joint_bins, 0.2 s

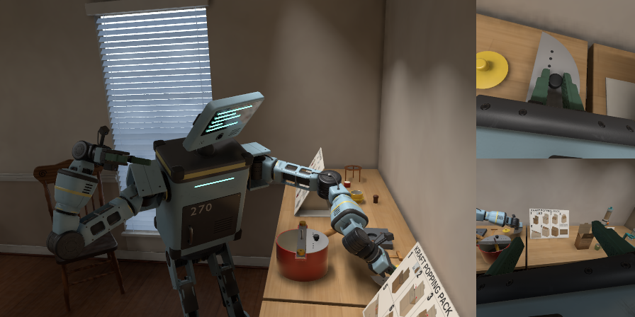R joints 60 64 50 140 -70 87 9, 254 -320 525, 81 59 -7, 57 -74 35, 110. L joints 101 37 -104 67 -142 69 99, 690 431 58, 50 57 -65, 76 -65 1, 21. Torso joints 464. Base. Camera 1435 -592 838, -85 46 -27, 49 87 -5

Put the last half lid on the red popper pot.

128 128 128 128 128 128 128 255 130 129 129 130 129 130 127 0 128 128 128 128
